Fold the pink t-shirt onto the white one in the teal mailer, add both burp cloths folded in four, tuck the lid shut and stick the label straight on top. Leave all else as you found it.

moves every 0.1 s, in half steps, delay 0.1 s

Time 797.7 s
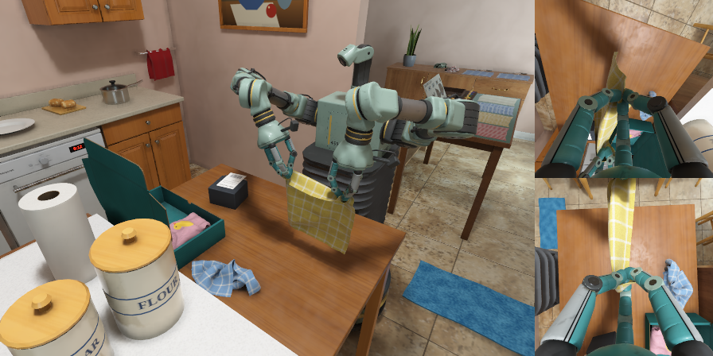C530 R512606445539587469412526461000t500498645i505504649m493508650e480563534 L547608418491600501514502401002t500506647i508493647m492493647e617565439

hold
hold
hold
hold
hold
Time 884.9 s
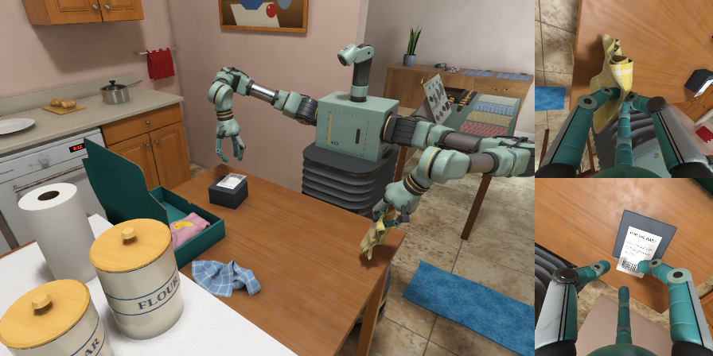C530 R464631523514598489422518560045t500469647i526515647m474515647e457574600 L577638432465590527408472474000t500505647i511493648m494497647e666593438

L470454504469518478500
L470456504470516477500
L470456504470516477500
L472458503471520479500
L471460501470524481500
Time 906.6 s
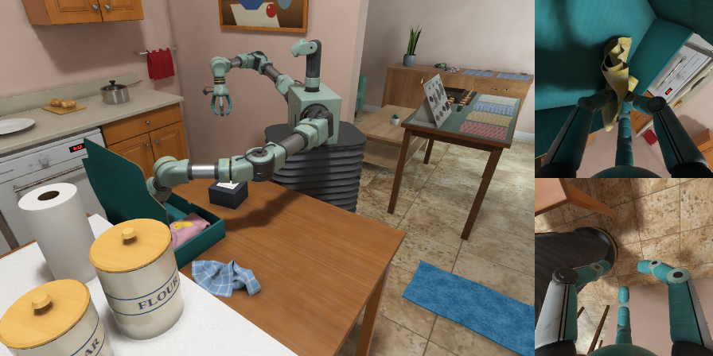C530 R436631659502598483487518598045t500469647i526516647m474515647e485574719 L390656484447573542417465456000t500504646i507491647m493498648e492613472

L501496502
hold
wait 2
L508498498499500498500
L511498495498500496500
L519502488495500494500
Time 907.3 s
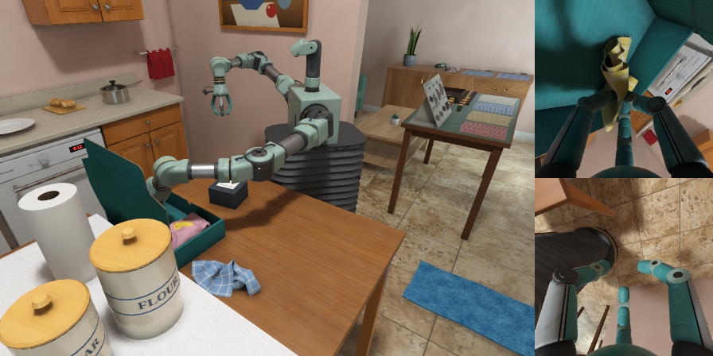C530 R436631659502598483487518598045t500469647i526516647m474515647e485574719 L390656484447573542417466456000t500504646i507491647m493498648e491613472

L523504484493500490500
L527506482489500487500
L525508483489500487500
L525510483488500486500
L525514483487500484500
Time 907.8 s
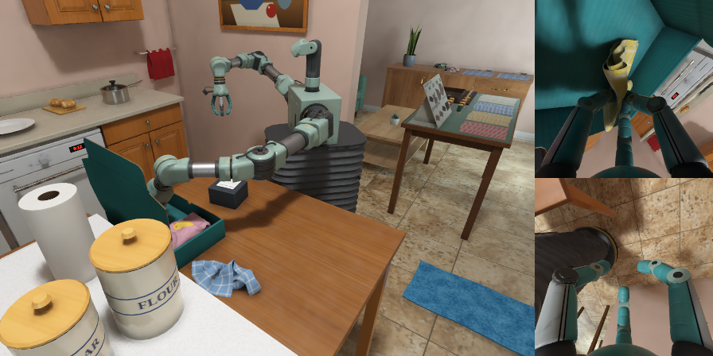C530 R436631659502598483487518598045t500469647i526516647m474515647e485574719 L394657481452579538415469457000t500504646i507491647m493498648e492611471

L523514484487500482500
L522514487487500482500
L520514490487500484500
L516510492489500487500
hold
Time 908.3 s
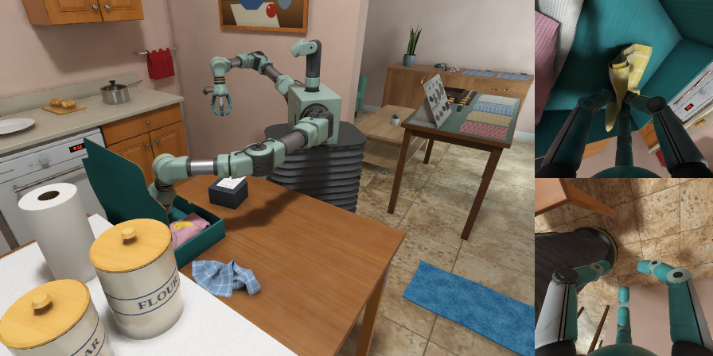C530 R436631659502598483487518598045t500469647i526516647m474515647e485574719 L399661478461587531412475460000t500504646i507491647m493498648e491609472

hold
hold
hold
L501500502498504501500
L499504503496508502500
L496508504495514503500
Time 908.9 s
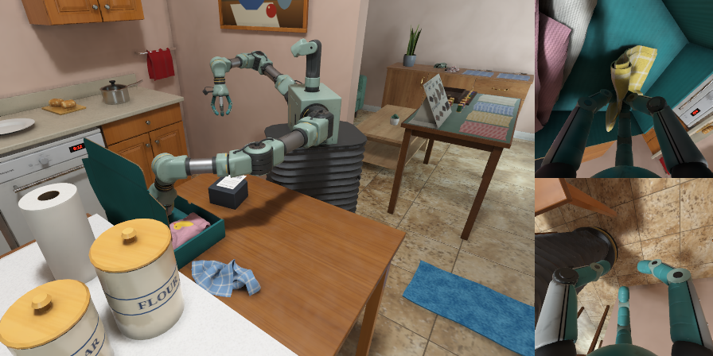C530 R436631659502598483486518598045t500469647i526516647m474515647e485574719 L400662477464589528411477461000t500504646i507491647m493498648e490608473

L493510504494518505500
L493508504492518506500
L495506503494516505500
L497502504496510504500
hold
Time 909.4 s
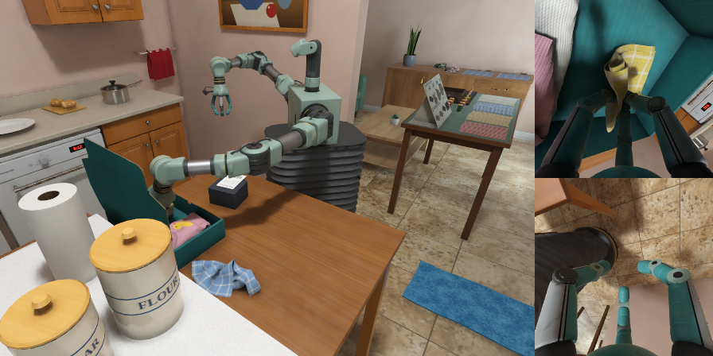C530 R436631659502598483487518598045t500469647i526516647m474515647e485574719 L398664477465589528408473472000t500504646i507491647m493498648e488609475

hold
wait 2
Lt500474481i468523470m533518468
Lt500494492i486513486m515507486
Lt500518500i510499497m490493497
Lt500523500i519494499m481487499
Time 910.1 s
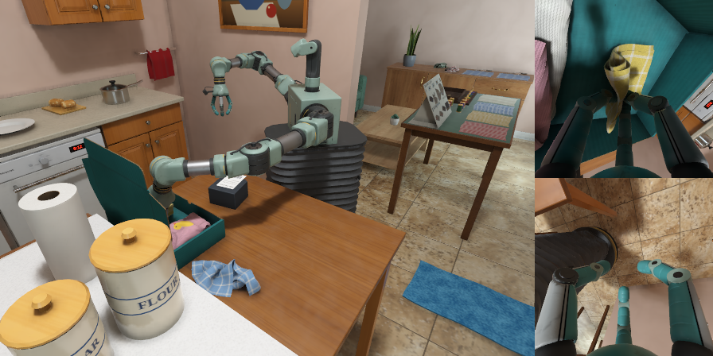C530 R436631659502598483487518598045t500469647i526516647m474515647e485574719 L397664477464589528408471474001t500507645i508492646m493499646e488609475

Lt500524501i521492501m478484501
Lt500514501i514493502m485490502
Lt500505501i505497501m494496501
Lm500500501
Lt500499500i499500500
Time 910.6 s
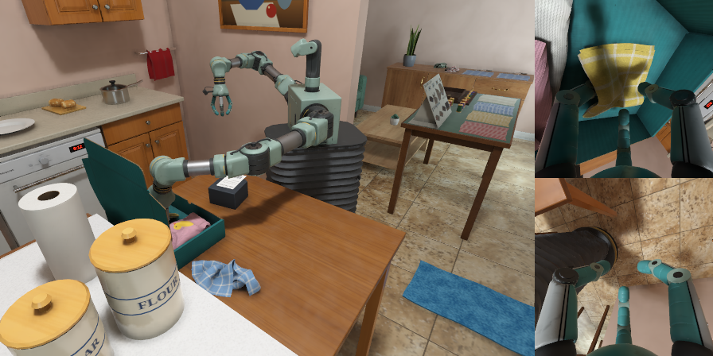C530 R436631659502598483487518598045t500469647i526516647m474515647e485574719 L397664477464589528408471474046t500531647i527484647m473485647e488609475

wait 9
L508492498
L511486495
L517478489
L521470487
L524466486
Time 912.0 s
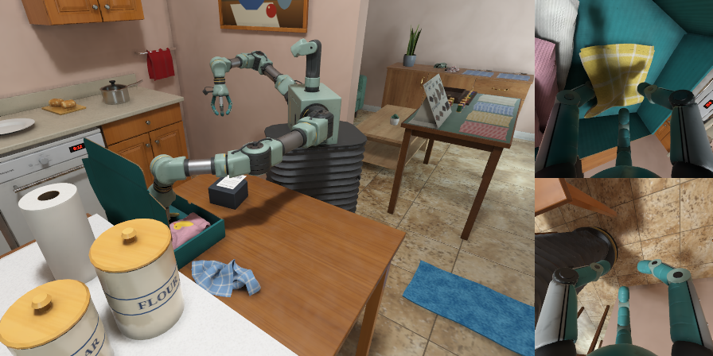C530 R436631659502598483487518598045t500469647i526516647m474515647e485574719 L399662476464589528408471474045t500530647i527484647m474485647e489608474

L527464487502498499500
L527464487502496499500
L527464487
L527464487501496497500
L526464489501496497500
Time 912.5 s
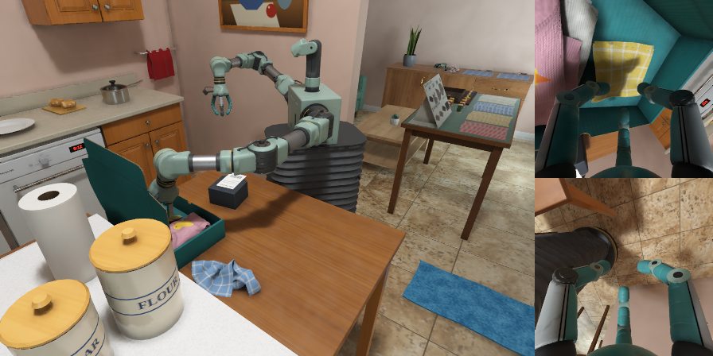C530 R436631659502598483487518598045t500469647i526516647m474515647e485574719 L404656473464589528408472472045t500530647i527484647m474485647e494605470

L527462491501496497500
L525462492501496497500
L523460493501496497500
L523462493500496496500
L523460493500496496500
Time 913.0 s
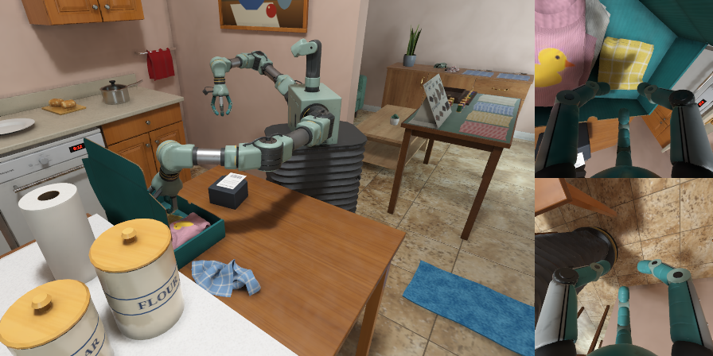C530 R436631659502598483487518598045t500469647i526516647m474515647e485574719 L408649471465590528408474469045t500530647i527484647m474485647e498601467

L522460496500496496500
L519464497
L515472499499496498500
L511482499499498498500
hold
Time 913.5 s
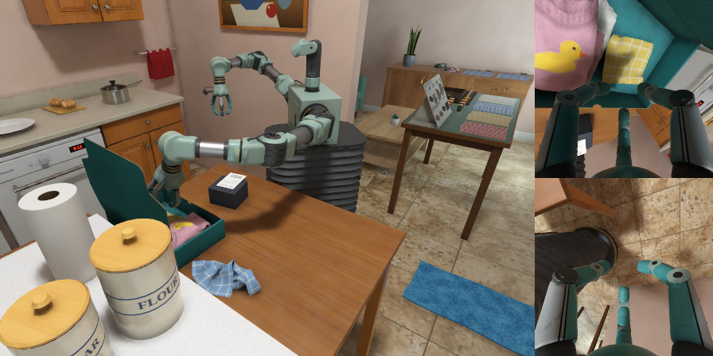C530 R436631659502598483487518598045t500469647i526516647m474515647e485574719 L412642470466590527409476467045t500530647i527484647m474485647e501597465

hold
hold
L510492497496506500500t500497500i497502500m502501500
L521488492491514500500t500495499i495503498m506504498
L535480485484524499500t500498500i498501500m502501500
L546474479479532499500
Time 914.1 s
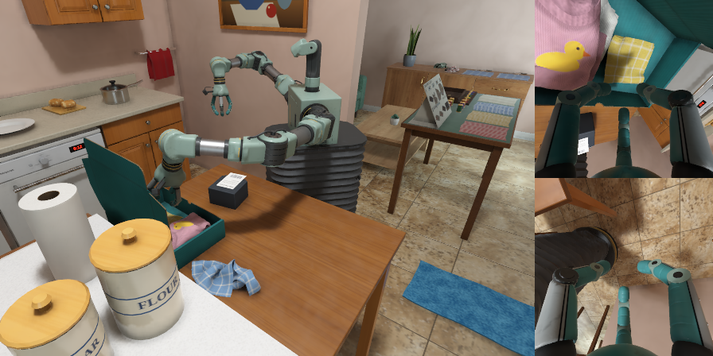C530 R436631659502598483487518598045t500469647i526516647m474515647e485574719 L413641469468591526408476470040t500528646i524486646m476486647e502596465

L552470474475536499500
L555472470475538499500
L555474470475538499500
L555476470475540499500
L554478469475540499500
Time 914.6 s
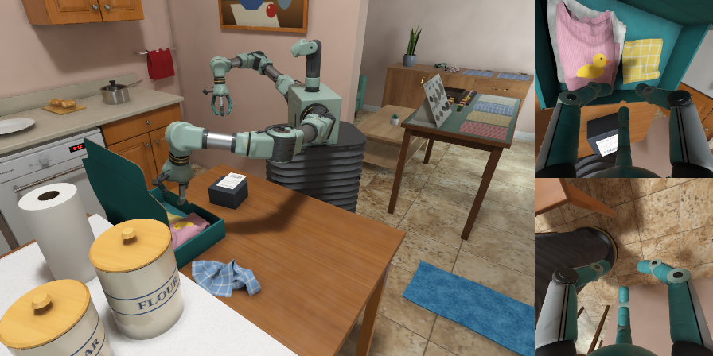C530 R436631659502598483487518598045t500469647i526516647m474515647e485574719 L423636464473595518404473497039t500528646i524486646m476486647e508592462

L552480470473540500500
L551484468475540499500
L553488467474538497500
L554492464476540496500
L555496461479542495500
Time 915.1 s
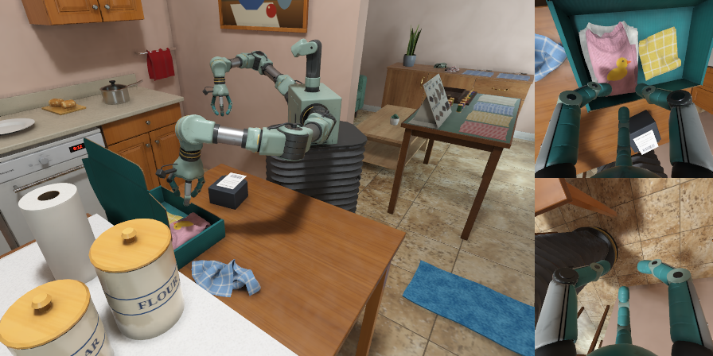C530 R436631659502598483487518598045t500469647i526516647m474515647e485574719 L433633456477597507407476529039t500528646i524486646m476486647e516589459

L555498459483544493500
L555500454485544492500
L555500453485544492500
L555500450485544492500
L555502448485544492500
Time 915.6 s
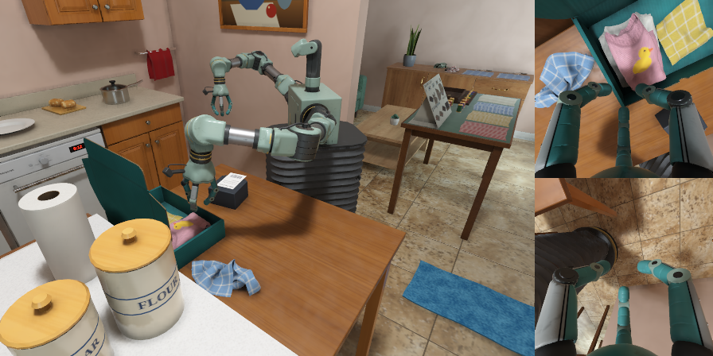C530 R436631659502598483487518598045t500469647i526516647m474515647e485574719 L444633447482598501420485558039t500528646i524486646m476486647e524588456

L554502446487544491500
L552504447487544491500
L552504447487544491500
L552504447485544492500
L551506445485544492500
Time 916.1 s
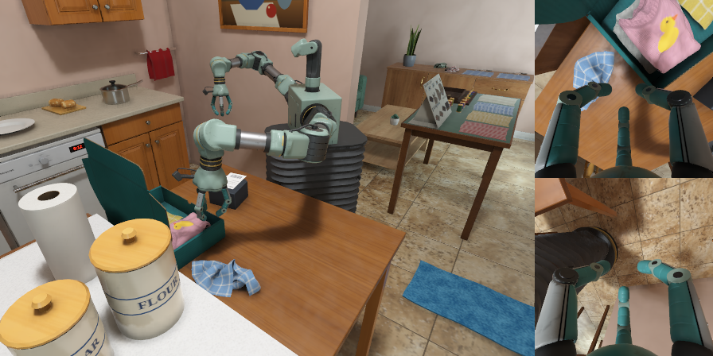C530 R436631659502598483487518598045t500469647i526516647m474515647e485574719 L455634436487599496442496581039t500528646i524486646m476486647e530589454

L556510438487544491500
L563516430489544492500
L569526423492544493500
L569532423492544493500
L558532433493540495500
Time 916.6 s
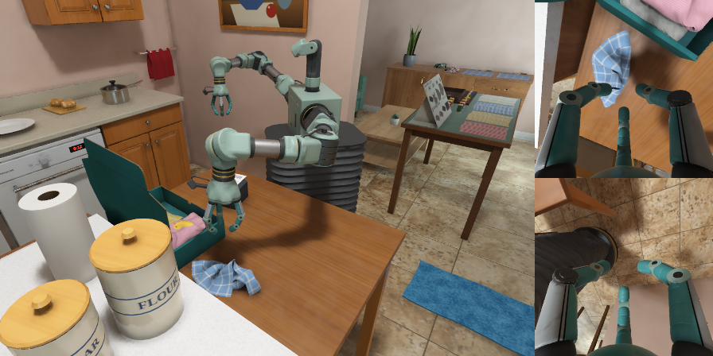C530 R436631659502598483487518598045t500469647i526516647m474515647e485574719 L466637422490599491470506595039t500528646i524486646m476486647e537591453

L546526448495532494500
L529514468
L515506486
hold
hold
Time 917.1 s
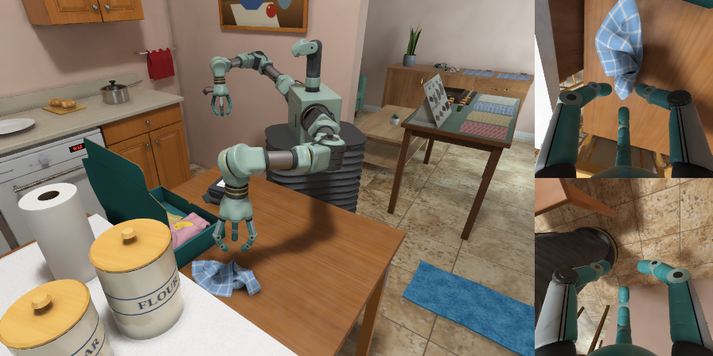C530 R436631659502598483487518598045t500469647i526516647m474515647e485574719 L475643412492599489490510599039t500528646i524486646m476486647e541594452

hold
B499501499
B494507493
B485519482
B477531471
B472538466
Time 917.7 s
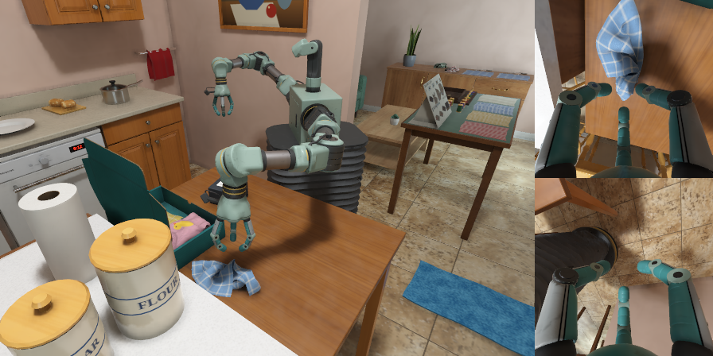C530 R440632660503598482489518598045t500469647i526516647m474515647e491574717 L472642412492599489492511599039t500528646i524486646m476486647e541595449

L509502491501500502500 B471538466
B476531472
B486519482
hold
hold
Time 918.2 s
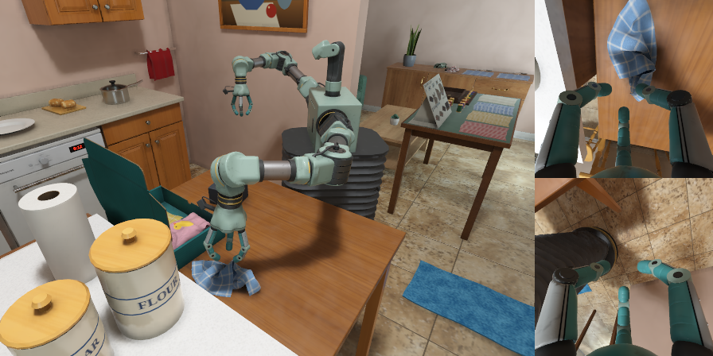C530 R464630653499599483499517599045t500469647i526516647m474515647e519574708 L470643403490599491503509600039t500528646i524486646m476486647e539594436

hold
hold
hold
hold
L503498501
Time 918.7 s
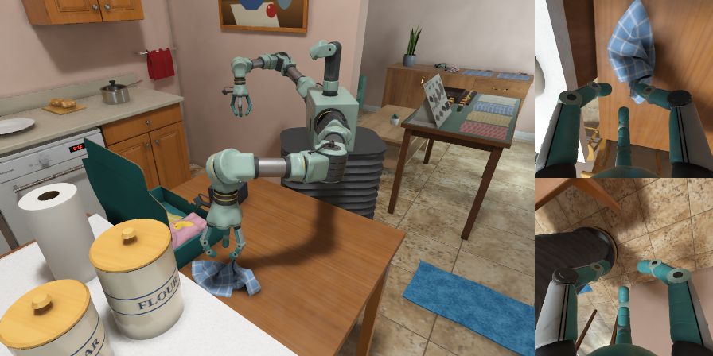C530 R462631655500598482499518598045t500469647i526516647m474515647e519574708 L468643405490599490503510599039t500528646i524486646m476486647e539595436

hold
hold
hold
hold
hold
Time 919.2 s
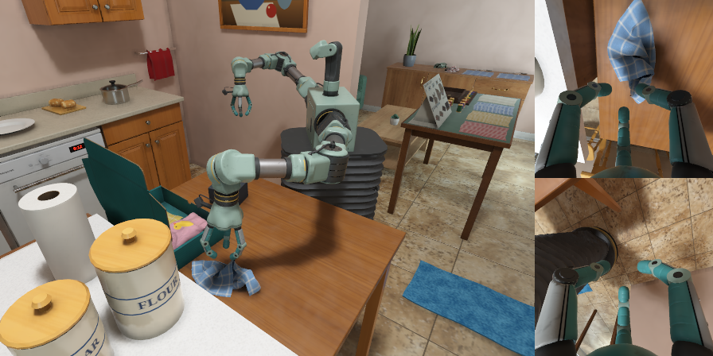C530 R462631655500598482499518598045t500469647i526516647m474515647e519574708 L468643405490599490503510599039t500528646i524486646m476486647e539595436

hold
L498504501502502499500t500499500i499501500
L495512498501504497500
L491524496504506496500
L487534493505508493500
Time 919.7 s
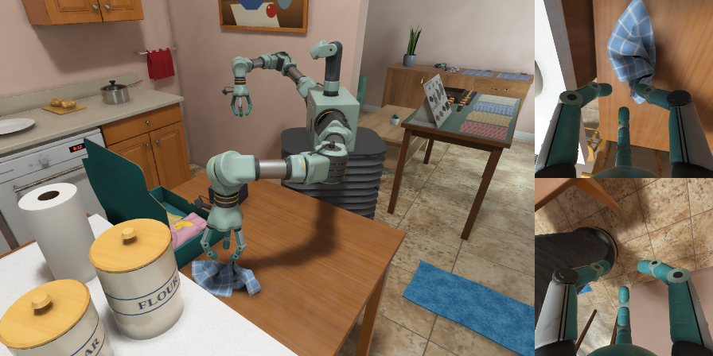C530 R462631655500598482499518598045t500469647i526516647m474515647e519574708 L468644405491599491504509599038t500527646i524486646m476486647e538595436

L486542494505510493500
L486546494505510493500
L489546496505510493500
L492546497505510493500
L495546498505508493500
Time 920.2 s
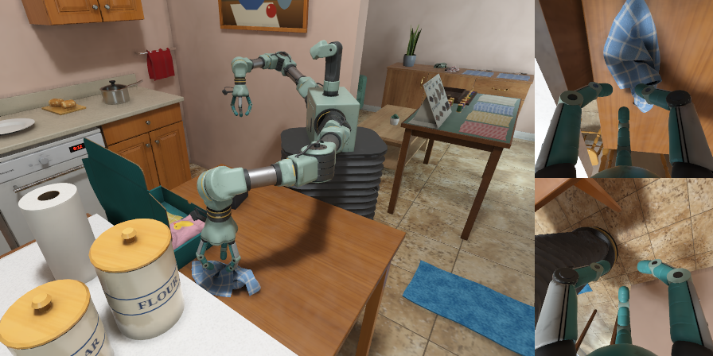C530 R462631655500598482499518598045t500469647i526516647m474515647e519574708 L465653403496600495510505599038t500527646i523487646m476486647e531595438

L496548500504506496500
L498548501505504497500
L498546501504504498500
L501538502504504498500
L501530502
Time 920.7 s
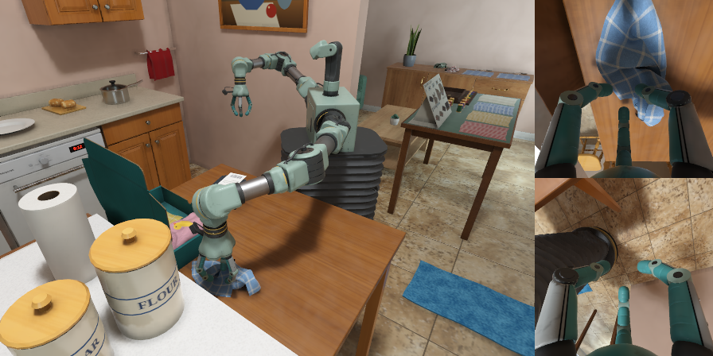C530 R462631655500598482499518598045t500469647i526516647m474515647e519574708 L464663403499600499515501599038t500527646i523487646m476486647e525599440

hold
L503508501
hold
hold
hold
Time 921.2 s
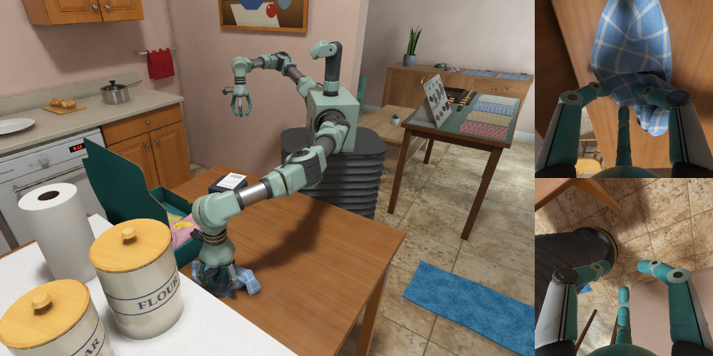C530 R462631655500598482499518598045t500469647i526516647m474515647e519574708 L464668403500600500517500599038t500527646i523487646m476486647e523601441

L501500502
L501506502
L500516500
L502522499
L502522499
L502516499
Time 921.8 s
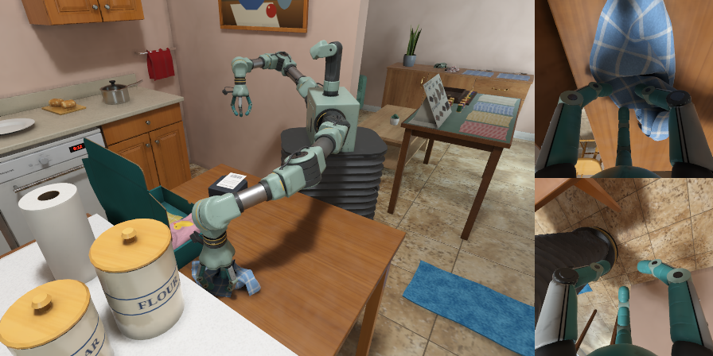C530 R462631655500598482499518598045t500469647i526516647m474515647e519574708 L464670402500600500516500599038t500527646i523487646m476486647e522602441

hold
L501502502
hold
hold
L502502499t500501501m501500500
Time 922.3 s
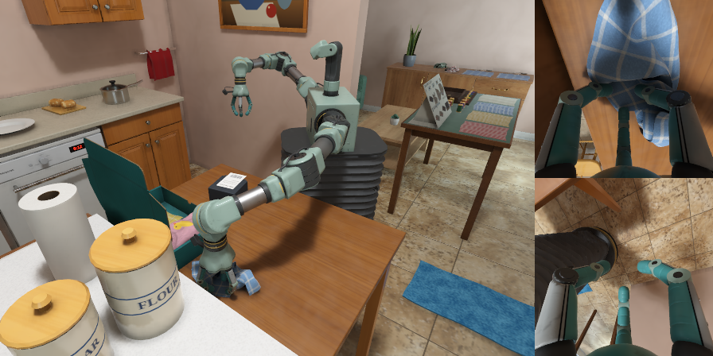C530 R462631655500598482499518598045t500469647i526516647m474515647e519574708 L464672402500600500516500599038t500526646i523487646m476486647e522603441

Lt500497501i497502500m504502500
Lt500496500i496502500m505503500
Lt500495500i496502500
Lt500495500i496502500m505503500
Lt500496500i496502500m505503500
Lt500496500i496502500m505503500
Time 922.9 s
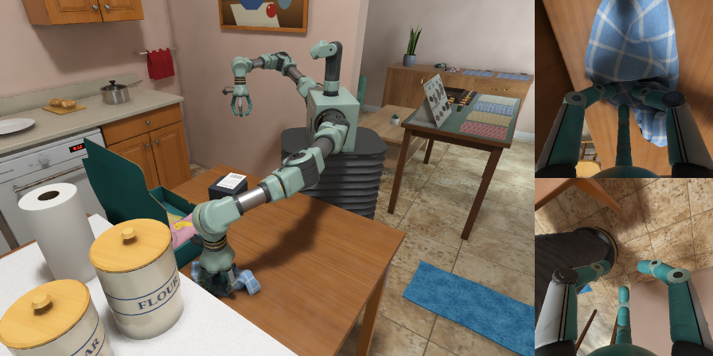C530 R462631655500598482499518598045t500469647i526516647m474515647e519574708 L463672402500600501516499599026t500521646i519489646m482489647e521603441

Lt500496500i496502500m505503500
Lt500496500i496503500m505503500
Lt500496500i496503500m505503500
Lt500496501i496503500m505503500
Lt500496501i496502500m505503500
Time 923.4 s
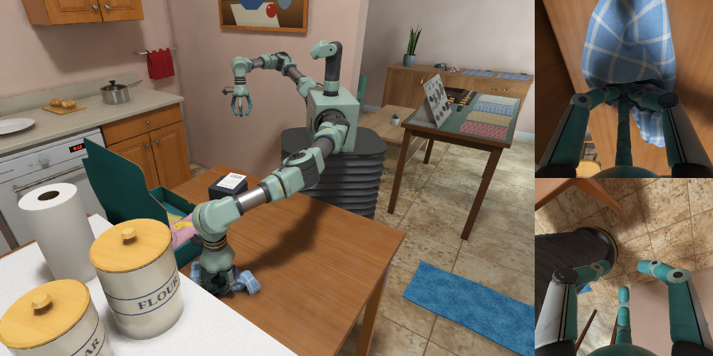C530 R462631655500598482499518598045t500469647i526516647m474515647e519574708 L463672402500600500516500599012t500515646i513493647m489494647e521603441

Lt500496500i495502500m505503500
Lt500495500i495502500m505503500
Lt500499500i495503500m504503499
Lt500500499i494503499m502501498
Li493503499
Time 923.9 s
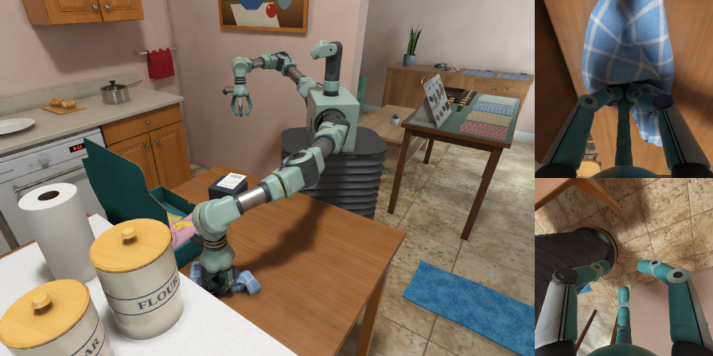C530 R462631655500598482499518598045t500469647i526516647m474515647e519574708 L463672402500600500516500599006t500512648i510496648m491495648e521603441

Li493503498
Li495502499m502501499
Lt500489495i484508490m516509491
Lt500478488i472515477m529516478
Lt500471480i464518464m537520465
Li466515466
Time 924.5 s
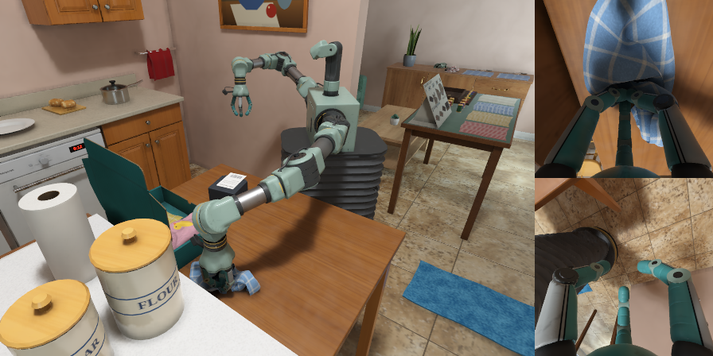C530 R462631655500598482499518598045t500469647i526516647m474515647e519574708 L463672402500600500516500599001t500510646i504502646m490496647e522603441

L503502501
Lm537520466
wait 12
L503492501
L504482500
L505466502
L508452503
L510442506498498501500
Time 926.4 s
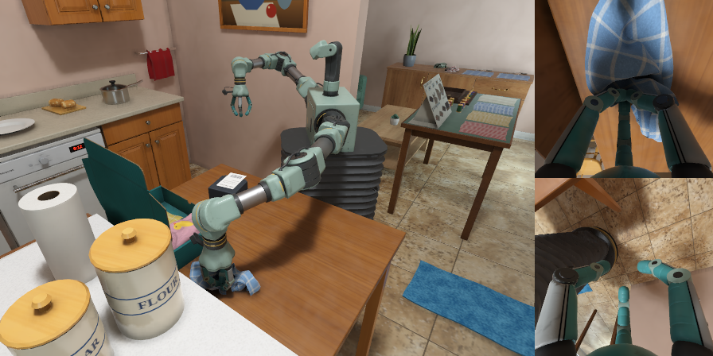C530 R462631655500598483499517598045t500469647i526516647m474515647e519574708 L464670402500600500516500599000t500510645i505501646m491496647e522602441

L513440504496496502500
L515440508
L517442507496496502500
L520442508496494502500
L521442510497494504500
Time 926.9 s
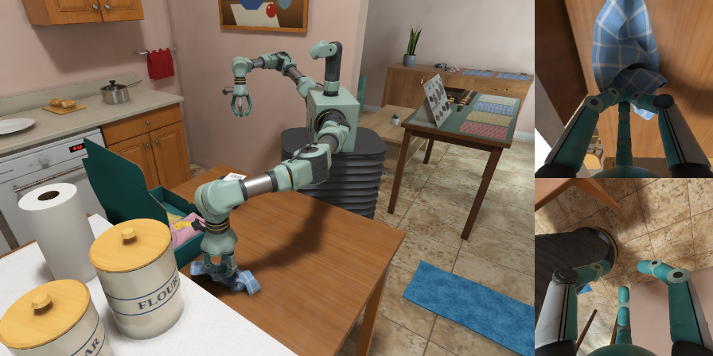C530 R462631655500598482499518598045t500469647i526516647m474515647e519574708 L466658403499600498514502599000t500510645i505501646m491496647e528598439

L524444513497494504500
L526446512
L523454511498496501500
L520464508498496501500
L513478507
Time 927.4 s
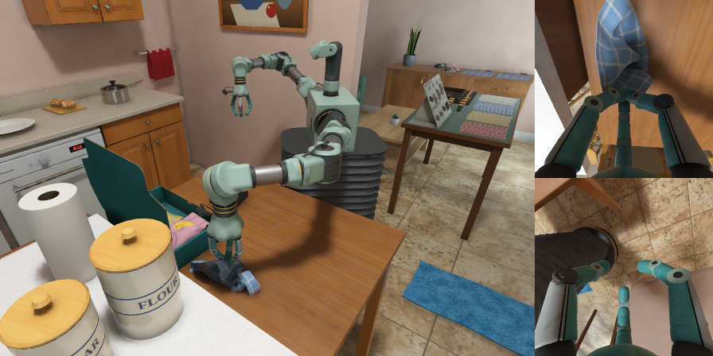C530 R462631655500598482499518598045t500469647i526516647m474515647e519574708 L470648405497600496511504599000t500509645i505501646m491495647e535595437

hold
hold
hold
L503496501
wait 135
L512490510501496502500
L521484521502492504500
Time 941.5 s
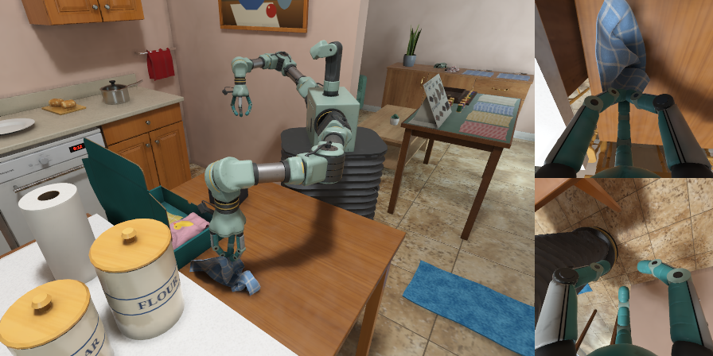C530 R462631655500598482499518598045t500469647i526516647m474515647e519574708 L471647405497600496510504599000t500509645i505501646m491495647e537595436

L537478533503484505500
L548474543504480507500
L557472547504476509500
L559472551504474509500
L562476552506474508500
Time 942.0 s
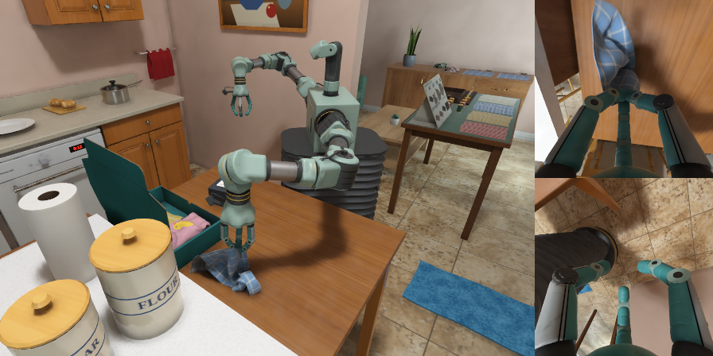C530 R462631655500598482499518598045t500469647i526516647m474515647e519574708 L478643411493600497499503600000t500509645i505501646m491495647e548599434

L560478553506474508500
L561482555508474507500
L561482555508474507500
L563486554508474507500
L562486552508474507500e554534504
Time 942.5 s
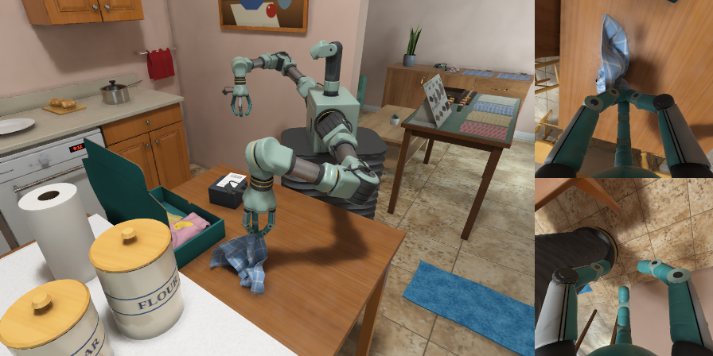C530 R462631655500598482499518598045t500469647i526516647m474515647e519574708 L490639421487599500481498598000t500509645i505501646m492495647e560610433

L554490545507478505500e545522504
L543492537506482504500e540512504
L527494522
L514496511503494501500
hold
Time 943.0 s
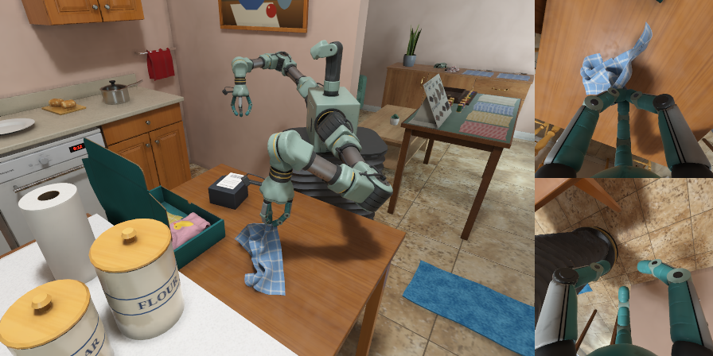C530 R462631655500598482499518598045t500469647i526516647m474515647e519574708 L500638430483599502467493594000t500509645i505502646m492495647e570615433

hold
hold
hold
L501496502
L497496504 B500500501
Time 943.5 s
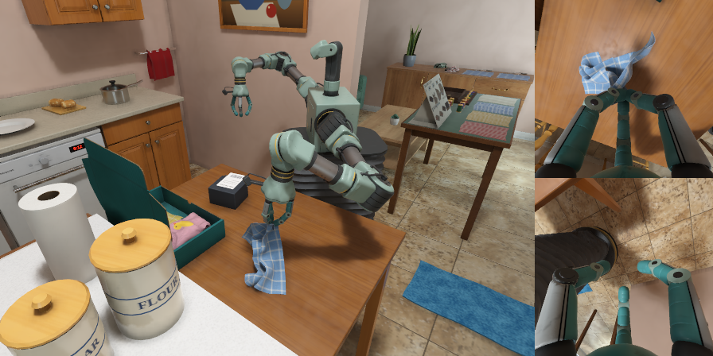C530 R462631655500598482499518598045t500469647i526516647m474515647e519574708 L500638430483599502466492594000t500509645i505502646m492495647e570616434

L494496505500502500500 B500500503
L488496508 B499501505
L485498510500504500500 B499501506
L479498513501504502500 B499501508
L475498517501506502500 B498501511
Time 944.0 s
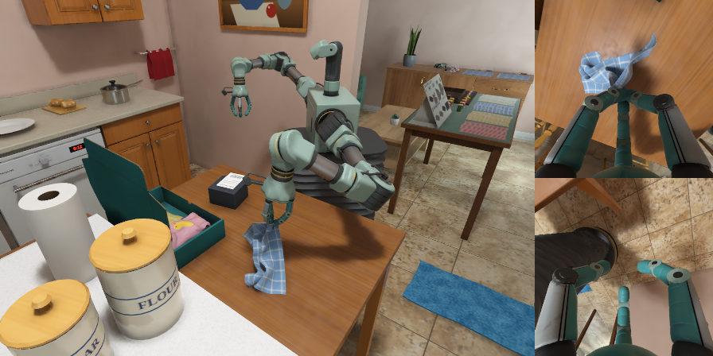C530 R462631653500598482498518598045t500469647i526516647m474515647e517574707 L500638430483599502465492594000t500509645i505502646m492495647e571615433

L466496521 B498502513
L462496523498506501500 B498502514
L456496524498508501500 B497502515
L451496527500510500500 B497502517
L450496530501510502500 B497502518
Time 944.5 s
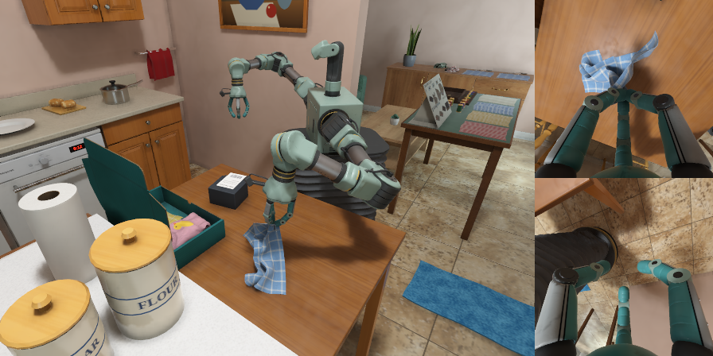C530 R459631647501598483493518598045t500469647i526516647m474515647e512574703 L501638430483599502465492593000t500509645i505502646m492495647e574612432

L444496530501510502500 B497502520
L441498534500510500500 B497503521
L437498536500510500500 B497503522
L435498535500512500500 B496503522
L431496537501512502500 B496503523
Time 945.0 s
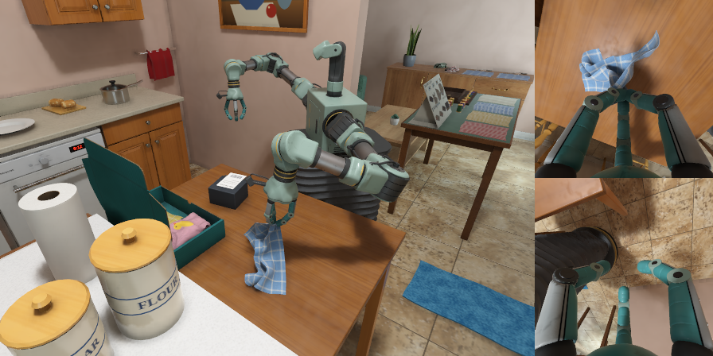C530 R456631638502598483486518597045t500469647i526516647m474515647e505574697 L502638429483599502465492593000t500509645i505502646m492495647e578604430

L431496541501512502500 B496503524
L428496540501512502500 B496503525
L427498541500512500500e435458504 B496503525
L427496541500512500500e431456505 B496503525
L428496540501512502500 B496503525
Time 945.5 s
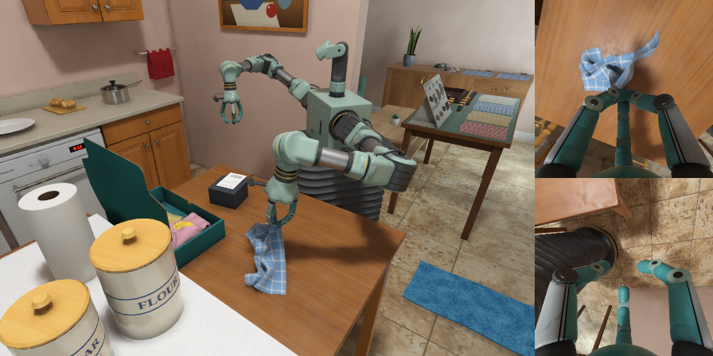C530 R454631626504598483477518596045t500469647i526516647m474515647e497574690 L502638429483599502465492593000t500509645i505502646m492495647e581596429

L428496540499512503500 B496503524
L430498539499512503500 B496503524
L430496539498512501500 B496503523
L432496539500512500500 B497503523
L433496536500512500500 B497503522
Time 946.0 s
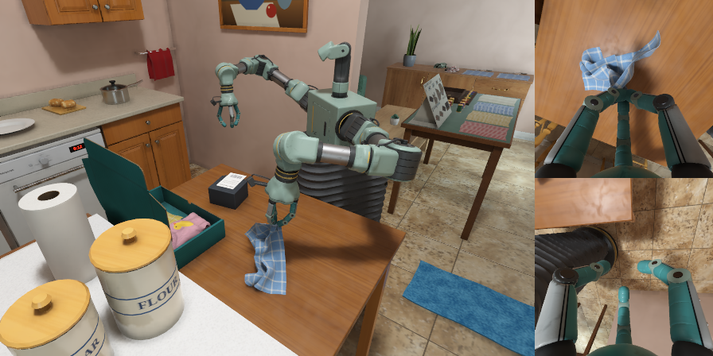C530 R452631613506598483469518593045t500469647i526516647m474515647e489574681 L503638429483598502464492593000t500509645i505502646m492495647e583590429

L437498534501512502500 B497503521
L440498532501510502500 B497502520
L446498531501510502500 B497502519
L448496530500508500500 B497502517
L454496528500508500500 B497502515
